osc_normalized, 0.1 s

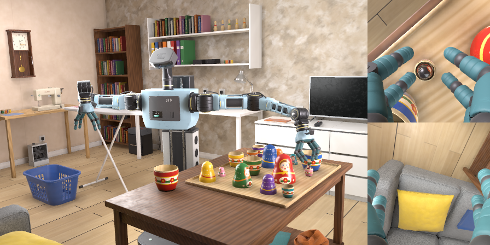R 391 -337 995, 0 0 -100, 0 100 0, 112, tips 19 -66 131, 19 66 131, -19 66 131, -19 -66 131. L 215 804 856, 33 24 -91, 53 -85 -3, 34, tips 19 25 131, 19 -25 131, -19 -25 131, -19 25 131. Base. Camera 2001 909 1339, -91 -38 -17, -38 92 -3

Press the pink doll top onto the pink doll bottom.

[0.000, 0.000, 0.000, 0.000, 0.000, 0.000, -1.00, 0.000, 0.000, 0.000, 0.000, 0.000, 0.000, 0.000, 0.000, 0.000, 0.000, 0.000, 0.000, 0.030, -0.114, 0.088, 0.000, 0.000, 0.108, 0.22, 0.000, 0.000, 0.000, 0.000, 0.000, 0.000, 0.000, 0.000, 0.000, 0.000, 0.000, 0.000, 0.000, 0.000, 0.000]
